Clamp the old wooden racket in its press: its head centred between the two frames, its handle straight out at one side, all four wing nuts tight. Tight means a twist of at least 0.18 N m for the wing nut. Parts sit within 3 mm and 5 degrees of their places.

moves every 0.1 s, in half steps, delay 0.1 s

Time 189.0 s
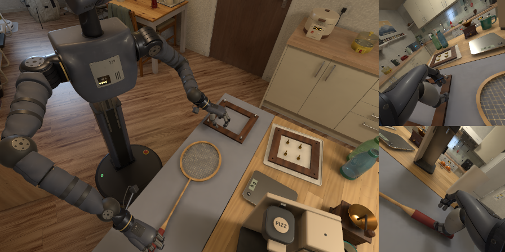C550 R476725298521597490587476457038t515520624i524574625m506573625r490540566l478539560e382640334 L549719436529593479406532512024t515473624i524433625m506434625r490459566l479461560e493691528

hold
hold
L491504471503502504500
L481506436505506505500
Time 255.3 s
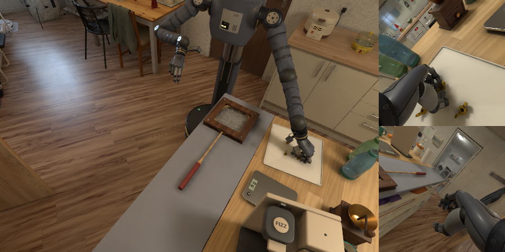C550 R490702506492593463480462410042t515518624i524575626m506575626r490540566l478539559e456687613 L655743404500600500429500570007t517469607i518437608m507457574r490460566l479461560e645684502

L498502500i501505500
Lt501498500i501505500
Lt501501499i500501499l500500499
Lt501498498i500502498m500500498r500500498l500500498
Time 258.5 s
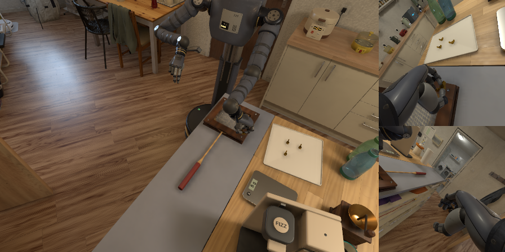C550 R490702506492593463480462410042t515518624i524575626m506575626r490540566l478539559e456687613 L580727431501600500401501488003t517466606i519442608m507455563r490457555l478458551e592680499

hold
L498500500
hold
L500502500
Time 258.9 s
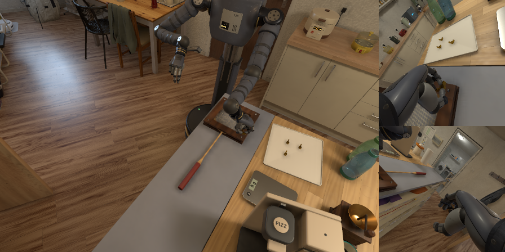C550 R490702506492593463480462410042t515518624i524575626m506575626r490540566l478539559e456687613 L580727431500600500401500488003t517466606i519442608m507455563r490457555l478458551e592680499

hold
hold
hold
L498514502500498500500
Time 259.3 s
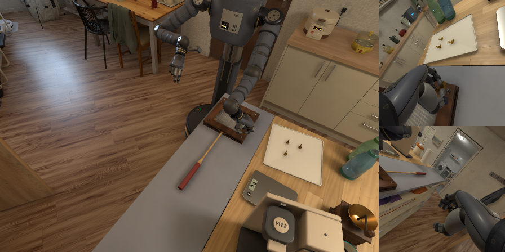C550 R490702506492593463480462410042t515518624i524575626m506575626r490540566l478539559e456687613 L580728431500600500401500488003t517466606i519442608m507455563r490457555l478458551e592680499

L498530502
L498528502
L500518500
L500512502
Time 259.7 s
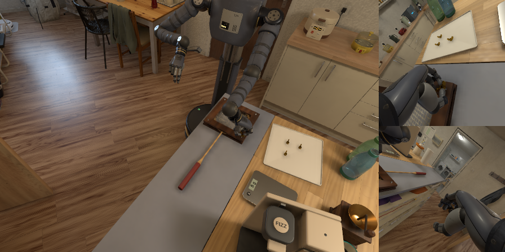C550 R490702506492593463480462410042t515518624i524575626m506575626r490540566l478539559e456687613 L580733432500600500401500487003t517466606i519442608m507455563r490457555l478458551e591680500

L500508500t501497499
hold
L500504500
hold
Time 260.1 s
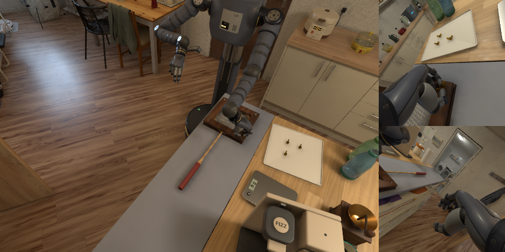C550 R490702507492593463480462410042t515518624i524575626m506575626r490540566l478539559e456687613 L580734432500600500401500487003t518466606i519442608m507455563r490457555l478458551e591680500

hold
L502504500
L504504497
L504504499
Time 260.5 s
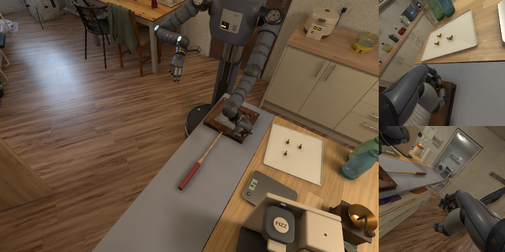C550 R490702507492593463480462410042t515518624i524575626m506575626r490540566l478539559e456687613 L580734432500600500401500487003t518466606i519442608m507455563r490457555l478458551e591680500

L502504502
L503504504
L501504504
L498502502
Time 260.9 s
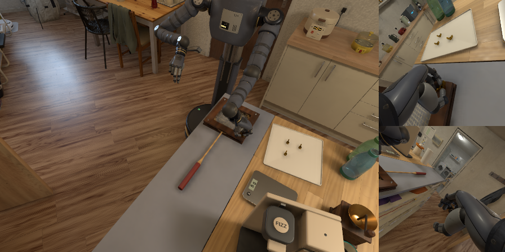C550 R490702506492593463480462410042t515518624i524575626m506575626r490540566l478539559e456687613 L580734432500600500401500487003t518467606i519442608m507455563r490457555l478458551e592680500

L496500501
L494500499
L495500497
L497500496
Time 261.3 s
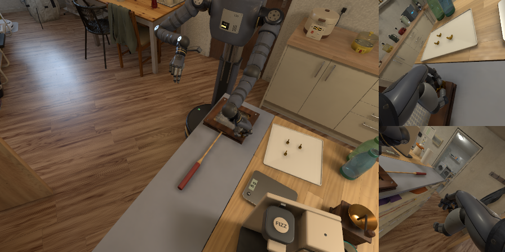C550 R490702506492593463480462410042t515518624i524575626m506575626r490540566l478539559e456687613 L580734432500600500401500487003t518467607i519442608m507455563r490457555l478458551e591680500

L501500496
hold
L504500497
L504500499
L502500500
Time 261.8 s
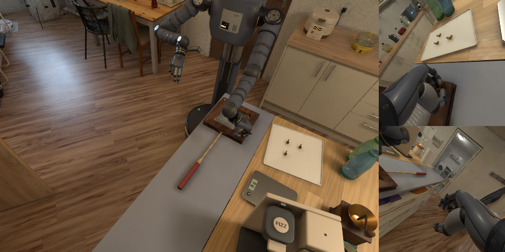C550 R490702507492593463480462410042t515518624i524575626m506575626r490540566l478539559e456687613 L580734432500600500401500487003t518467607i519442608m507455563r490457555l478458551e591680500

hold
hold
L502496498500528500500t500498499i500503498
L504494497500558500500t500499500i500501500
L504494497500584502500t500502500i500498500
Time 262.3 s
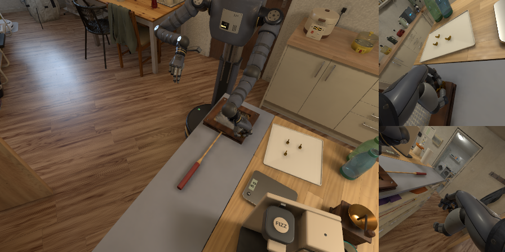C550 R490702506492593463480462410042t515518624i524575626m506575626r490540566l478539559e456687613 L580734431500600500400500496003t518467607i519442608m507455563r490457555l478458551e593683501

L504494497500602502500t500502500
L504496499500610500500t500501499
L502500500500614500500
L502500500500618500500t499500499
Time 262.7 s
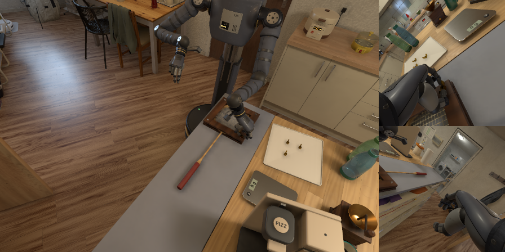C550 R490702506492593463480462410042t515518624i524575626m506575626r490540566l478539559e456687613 L581733431500600500423500564007t519469607i519440608m507455563r490457555l478458551e611697510

L502500500500618502500
L500500498500616502500
L500500498500614502500t498500500i500501499
L500502498501608504500
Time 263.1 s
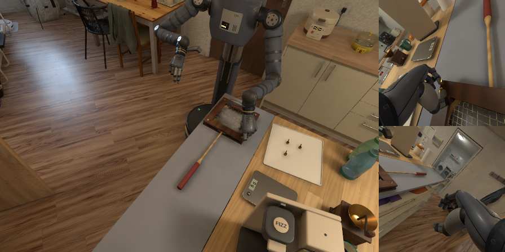C550 R490702506492593463480462410042t515518624i524575626m506575626r490540566l478539559e456687613 L581733430501600501502499600007t519470606i519439608m507455563r490457555l478458551e634699514

L500502498501600504500
L498500498501596504500
L498500498500592502500i501503499e513452459
L498500498500590502500t501499500
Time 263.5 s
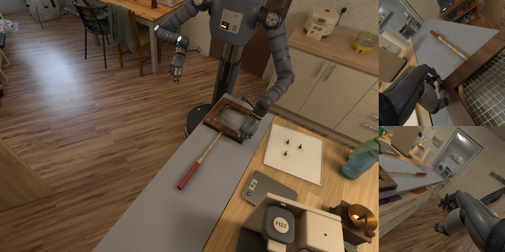C550 R490702506492593463480462410042t515518624i524575626m506575626r490540566l478539559e456687613 L580733430501600500573499569008t517469606i518438608m507455563r490457555l478458551e647690508

L500498498502592502500
L498498500502592502500
L498498500500578502500t500499500
L498498500500554502500
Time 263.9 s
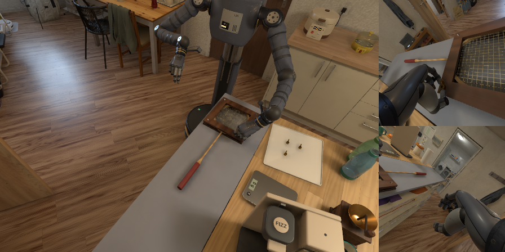C550 R490702506492593463480462410042t515518624i524575626m506575626r490540566l478539559e456687613 L580733430501600500600499506007t518469607i519439608m507455563r490457555l478458551e639681498

L500494502500506500500t500499500i500502499
L502492502500456500500
L504490501500426500500e561538546
L504486499500410500500e554542554
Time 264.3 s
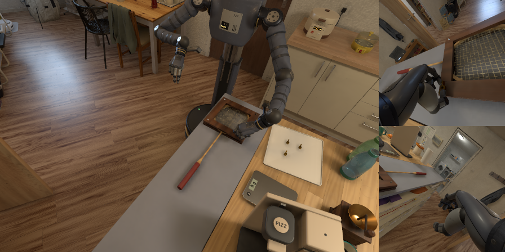C550 R490702506492593463480463410042t515518624i524575626m506575626r490540566l478539559e456687613 L580733430500600500600500499005t518468607i519441607m507455563r490457555l478458551e638680497

L504486499498404500500i500498501m500500501e545536549
L500488500498406500500m500501505r500501502l500501501e530530542
L500490502500406500500i499498501m500501506r500502506l501502505e506532533
L498494502500402500500i499499500m500500506r500501504l500502504
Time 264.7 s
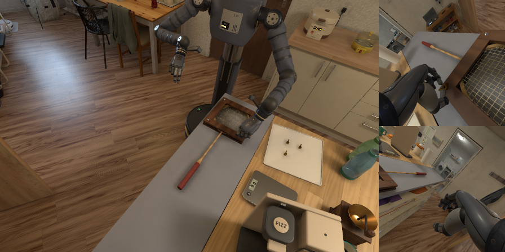C550 R490702506492593463480462410042t515518624i524575626m506575626r490540566l478539559e456687613 L581730430501600500577500564005t518468607i519440608m507456564r490457556l478458551e648688507

L500496502500398500500m500500506r500501506l501501506
L500498502500394500500m500500505r500501505
L498502502500386498500r500501505l501501504
L498502502500382498500r500500502l500500502
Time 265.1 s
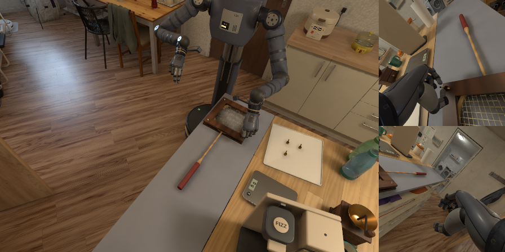C550 R490702506492593463480462410042t515518624i524575626m506575626r490540566l478539559e456687613 L581729430499600500510500599005t518468607i518438608m507457572r490459563l479461558e639696512

L498500502502382498500r500500501l500500501
L496500503502384498500
L494500503502384498500e385460467
L497502505502390498500
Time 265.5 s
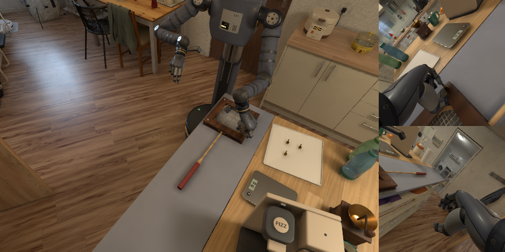C550 R490702506492593463480462410042t515518624i524575626m506575626r490540566l478539559e456687613 L581729431499600499429499570006t518468607i518438608m507456574r490460566l479461560e614698510

L497504505504398497500
L494510503504418499500
L494514503502444500500
L498516502500492498500
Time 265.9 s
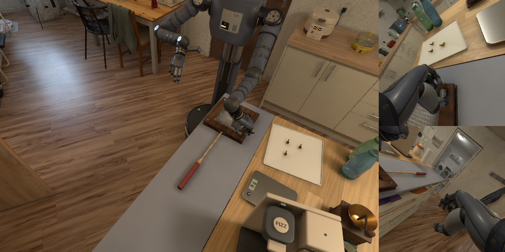C550 R490702506492593463480462410042t515518624i524575626m506575626r490540566l478539559e456687613 L580730431499600500400499502006t518468607i518438608m507456574r490460566l479461560e594685502

L500514502500540500500
L504510501500578500500
L504502499500602500500
L504500499500612500500
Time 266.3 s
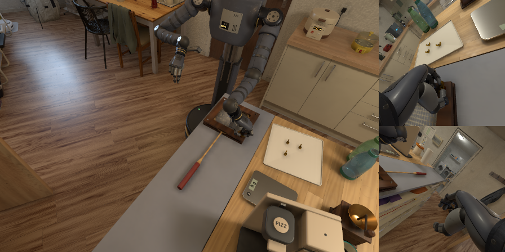C550 R490702506492593463480463410042t515518624i524575626m506575626r490540566l478539559e456687613 L580733431500600500403500524006t518468607i518438608m507456574r490460566l479461560e598690506

L502502500500616500500t499499500
L502502498500616500500
L502500498500616500500t498499499
L502500498500618502500e616486502
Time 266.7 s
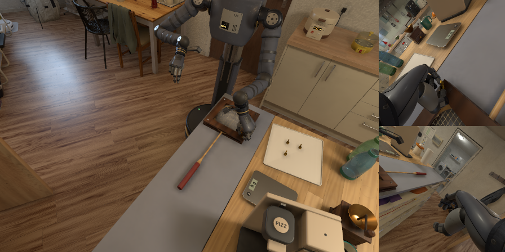C550 R490702506492593463480462410042t515518624i524575626m506575626r490540566l478539559e456687613 L580733431500600500456500590006t518468607i518438608m507456574r490460566l479461560e621701514

L502500498500616502500
L502500498500610502500
L501498496501602504500
L499498496501596504500
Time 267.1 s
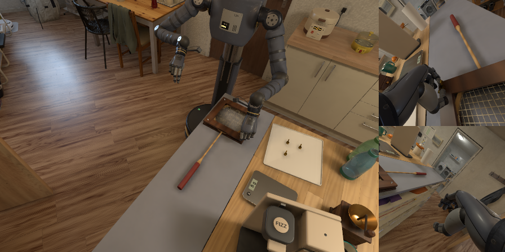C550 R490702506492593463480462410042t515518624i524575626m506575626r490540566l478539559e456687613 L580734431502600500541499591005t518467606i518438608m507456574r490460566l479461560e643695512

L499498496500594502500i500501500
L499498496500594502500t499500501
L499498496502594502500
L498498498502594502500
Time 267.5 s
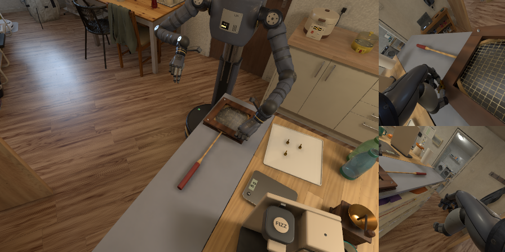C550 R490702506492593463480462410042t515518624i524575626m506575626r490540566l478539559e456687613 L580734430502600500591499540005t517468606i518438608m507456574r490460566l479461560e645686504

L498496498501580504500i500502499
L498496498500554502500
L500494500500504500500
L502492500502456500500
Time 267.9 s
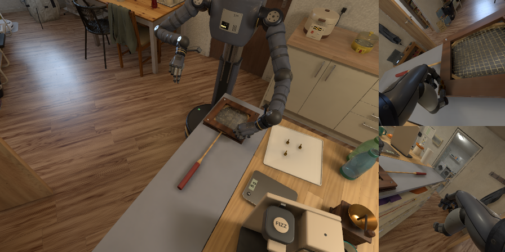C550 R490702506492593463480462410042t515518624i524575626m506575626r490540566l478539559e456687613 L580733430500600499599500484005t517468607i518438608m507456574r490460566l479461560e633679494

L504490499500426500500i500499500
L504486499500412500500t501500499
L502486502500410502500
L500488502498410502500
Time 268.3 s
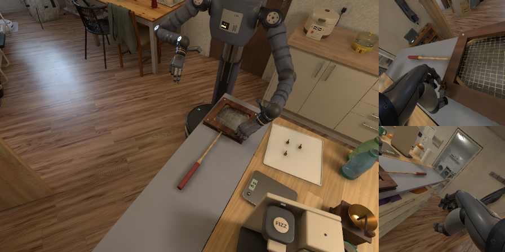C550 R490702506492593463480462410042t515518624i524575626m506575626r490540566l478539559e456687613 L580731430501600500595499532005t517468607i518438607m507456574r490460566l479461560e644684502

L498492502500410500500
L500494502500406500500
L500496502500400500500
L500498502500394500500
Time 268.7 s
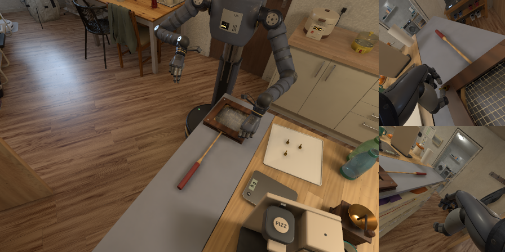C550 R490702506492593463480462410042t515518624i524575626m506575626r490540566l478539559e456687613 L581729430500600500552500585005t517468606i518438607m507456574r490460566l479461560e648689508

L500500502500388500500
L500502502502382498500
L498502502502382498500
L496500503502382498500
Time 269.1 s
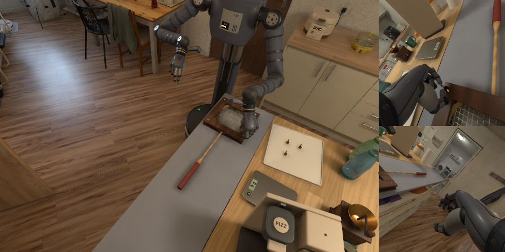C550 R490702506492593463480462410042t515518624i524575626m506575626r490540566l478539559e456687613 L581729431499600500471500596005t517468606i518438607m507456574r490460566l479461560e631697511

L497500505502382498500e379468470
L495502505502388498500
L496504503504396497500
L497510505504414499500
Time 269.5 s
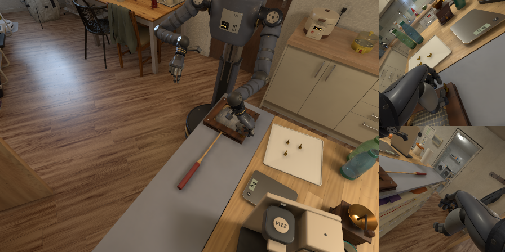C550 R490702506492593463480462410042t515518624i524575626m506575626r490540566l478539559e456687613 L581729431499600499407499538005t517468606i518438607m507456574r490460566l479461560e605692506

L495516505502436500500
L497512505502462498500
L498504502502486500500
hold
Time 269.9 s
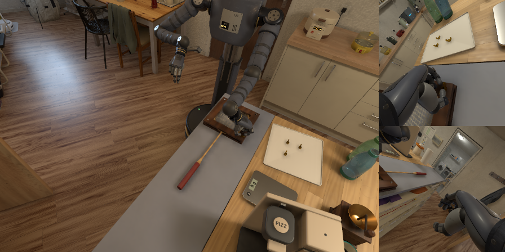C550 R490702506492593463480462410042t515518624i524575626m506575626r490540566l478539559e456687613 L580732431500600500401500488006t517468606i518438607m507456574r490460566l479461560e592680500

L500500502500500500500
hold
L500500500
hold
L500502500500508500500
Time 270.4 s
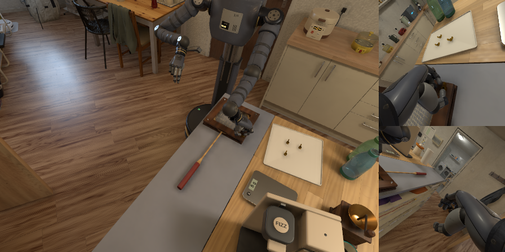C550 R490702506492593463480462410042t515518624i524575626m506575626r490540566l478539559e456687613 L580732431500600500401500487006t517468606i518438607m507456574r490460566l479461560e592680499

L502506500500532500500
L502510500500560500500
L504506499500586500500e578572537
L504502499500604500500
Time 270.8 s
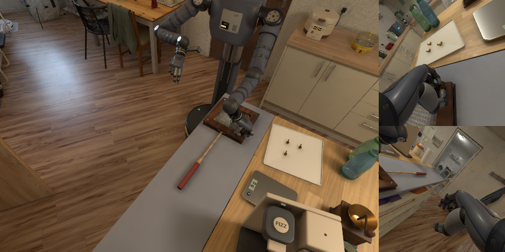C550 R490702506492593463480462410042t515518624i524575626m506575626r490540566l478539559e456687613 L580733431500600500402500520006t518468606i518438608m507456574r490460566l479461560e597687503

L504502499500614500500
L504502499500616502500
L504502499500616502500e623510519
L502500498500616500500
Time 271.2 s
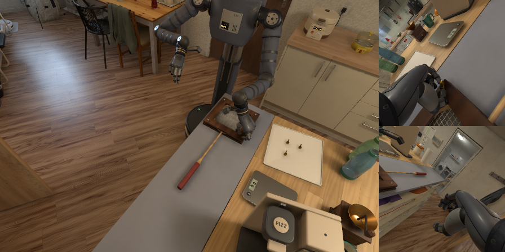C550 R490702506492593463480462410042t515518624i524575626m506575626r490540566l478539559e456687613 L580733431500600501452500588006t518468606i518438608m507456574r490460566l479461560e620698511

L502500498500618502500t498499500
L501500496501614504500
L501498496501604504500t498500501i500501500
L501498496500596502500t499500501
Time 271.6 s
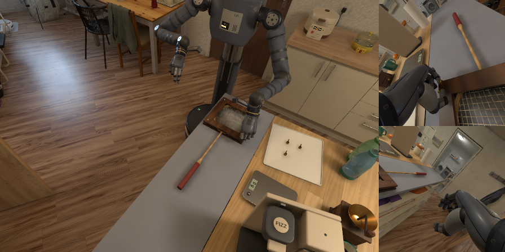C550 R490702506492593463480462410042t515518624i524575626m506575626r490540566l478539559e456687613 L580734431501600501537499593005t517467606i518437608m507456574r490460566l479461560e643694511

L499498496501590504500i500502500
L499498496501586504500e508458464
L499498496500586502500
L499498496500590502500
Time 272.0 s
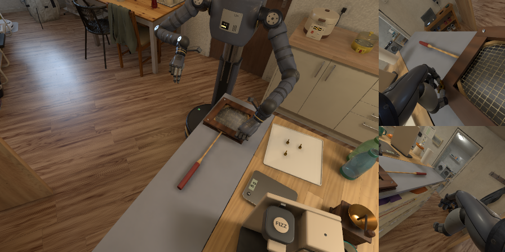C550 R490702506492593463480462410042t515518624i524575626m506575626r490540566l478539559e456687613 L580734430501600500588499548006t517468607i518438608m507456574r490460566l479461560e649684504

L498498498500590502500
L498498498500578502500t500500499
L500498498500558502500
L500494500500510500500
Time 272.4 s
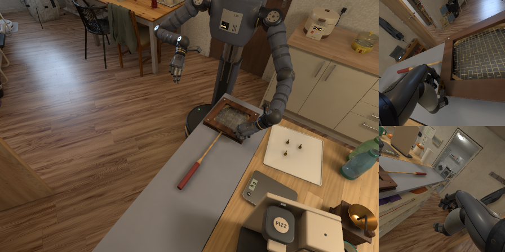C550 R490702506492593463480462410042t515518624i524575626m506575626r490540566l478539559e456687613 L580734430500600500599500488006t517468607i518438608m507456574r490460566l479461560e637678495

L502492500500460498500t500499499
L504490501498426498500
L502488502498408500500i500499500e557548557
L502486502500402502500e533554559
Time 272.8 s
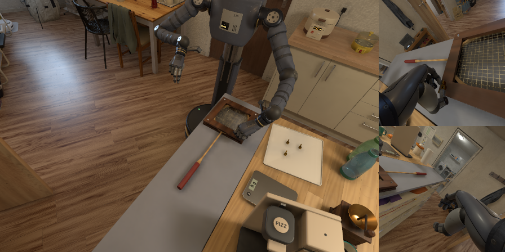C550 R490702506492593463480462410042t515518624i524575626m506575626r490540566l478539559e456687613 L580732430501600500597499523005t517468606i518439608m507456574r490460566l479461560e643680498

L502488500500404500500t500500501e520542547
L500490500498406500500e504534534
L500494502498402500500e481536530
L500496502500398498500
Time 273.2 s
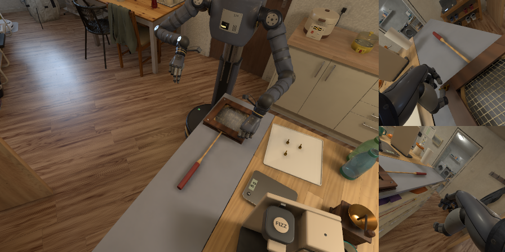C550 R490702506492593463480462410042t515518624i524575626m506575626r490540566l478539559e456687613 L581729430500600501557500582005t517468607i518438608m507456574r490460566l479461560e647690508

L500498502500392498500
L500500502500386498500
L498502502500384498500
L496500503500384498500
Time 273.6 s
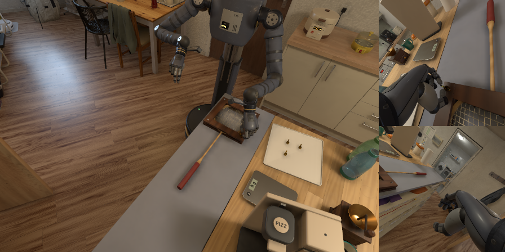C550 R490702506492593463480462410042t515518624i524575626m506575626r490540566l478539559e456687613 L581729431499600500477499597005t517468607i518438608m507456574r490460566l479461560e633698512

L498500502502382498500
L498500502502382498500e382462466
L494502503502390498500
L494504503502400498500
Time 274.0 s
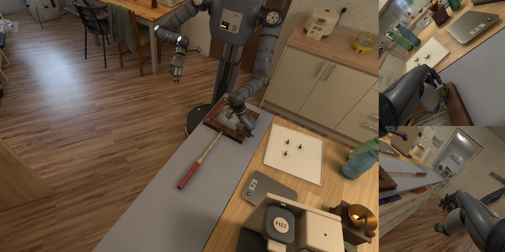C550 R490702506492593463480462410042t515518624i524575626m506575626r490540566l478539559e456687613 L581729431498600499410499543005t517468607i518438608m507456574r490460566l479461560e608695508

L497510505504418497500
L497514505502442498500
L498514502500492498500
L500512500500542500500
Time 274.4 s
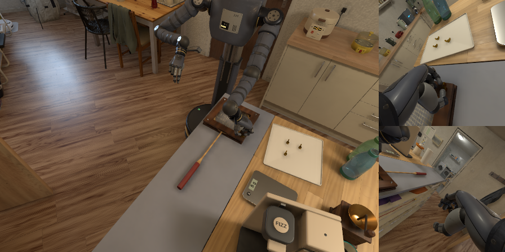C550 R490702506492593463480462410042t515518624i524575626m506575626r490540566l478539559e456687613 L580732431500600499400500492005t517468607i518438608m507456574r490460566l479461560e592682501

L504510501502578500500
L504504501500600500500
L504502499500612500500
L504502499500616500500
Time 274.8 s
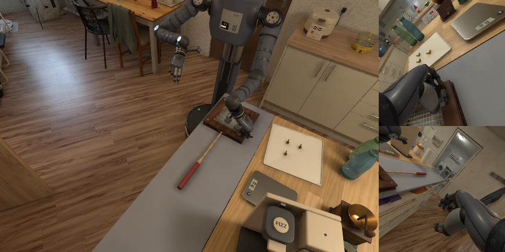C550 R490702506492593463480462410042t515518624i524575626m506575626r490540566l478539559e456687613 L580733431500600500415500553006t518468607i518438608m507456574r490460566l479461560e603694509

L504502499500618500500t499500499i500501500
L504502499500618500500e622504515
L502500498500618502500
L502500498500616502500
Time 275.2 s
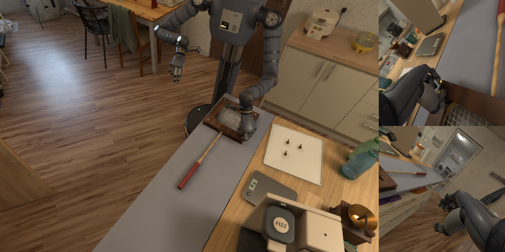C550 R490702506492593463480462410042t515518624i524575626m506575626r490540566l478539559e456687613 L580734431501600501488500599006t518468606i518438608m507456574r490460566l479461560e628700514

L502500498500610502500
L502498498500602502500t498500500
L499498496501598504500
L497498496501596504500i500501499
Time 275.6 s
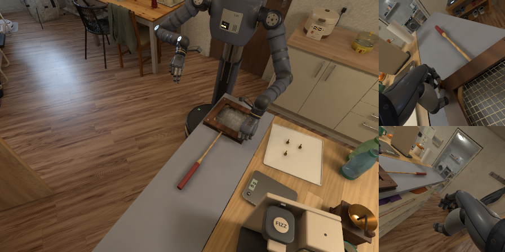C550 R490702506492593463480462410042t515518624i524575626m506575626r490540566l478539559e456687613 L580734430502600500564499577006t517468606i518438608m507456574r490460566l479461560e645693510

L498498498500594502500t499499500e497448450
L500498498500594502500
L500498498500590502500
L498498498500578502500
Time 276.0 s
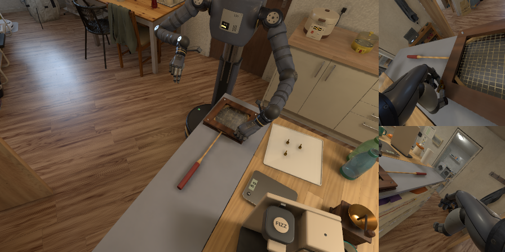C550 R490702506492593463480462410042t515518624i524575626m506575626r490540566l478539559e456687613 L580734430501600500599499515006t517468606i518438608m507456574r490460566l479461560e644682500

L498496500500558502500t500500501
L500494500500510502500
L502492500500460500500
L504490501500430498500t500499499
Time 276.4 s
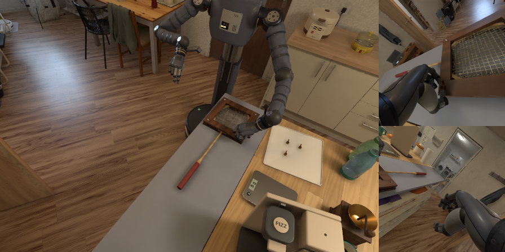C550 R489702506492593463480463410042t515518624i524575626m506575626r490540566l478539559e456687613 L580733430500600500600500491006t517468607i518438608m507456574r490460566l479461560e635678494

L504488501500416500500t501499499
L502488500500412502500
L498488500500414502500
L498490502500414500500
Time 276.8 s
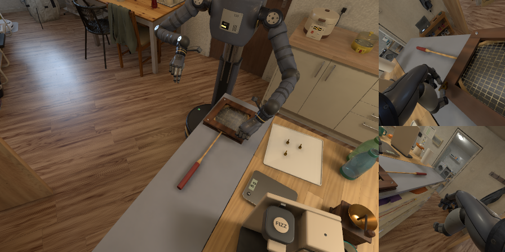C550 R490702506492593463480462410042t515518624i524575626m506575626r490540566l478539559e456687613 L581731430500600500586499552005t518467606i518439608m507456574r490460566l479461560e648683503

L500492502500410500500t500501500
L500496502500406500500
L500498502500400500500
L500500502500392500500
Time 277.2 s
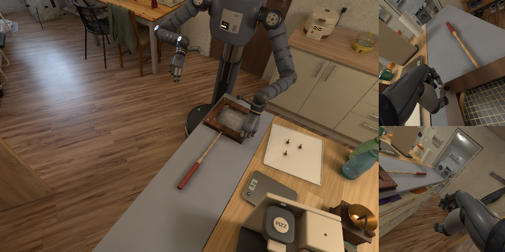C550 R490702506492593463480462410042t515518624i524575626m506575626r490540566l478539559e456687613 L581729430500600500532500595005t518468606i518439608m507456574r490460566l479461560e649688508

L500500502500384498500
L498502502502382498500e388518489
L497502505502382498500
L499500504502382498500
